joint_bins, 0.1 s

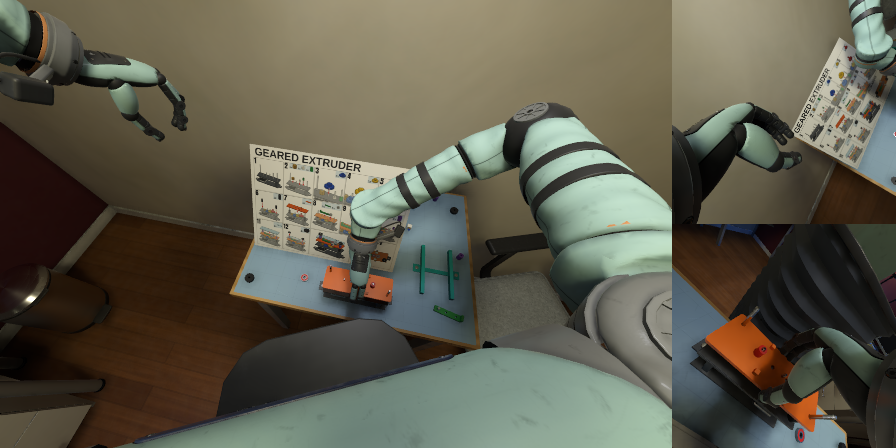R joints 78 45 -109 107 133 -57 -87, 272 -119 88, 0 2 -100, -91 42 1, 52, tips 13 4 105, 20 69 105, 5 69 105. L joints 90 77 -65 113 119 -70 30, 464 160 437, 1 0 -100, -66 75 -1, 20, tips 13 -23 105, 20 -56 105, 5 -56 105. Torso joints 305. Base. Head -13 54. Camera 97 -15 679, 51 -13 -85, -22 -98 2

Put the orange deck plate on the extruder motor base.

128 128 128 128 128 128 128 118 127 115 131 128 134 129 128 134 130 128 128 128 128 128 128 128 66 128 128 128 128 128 128 128 128 128 128 128 128 128 128 128
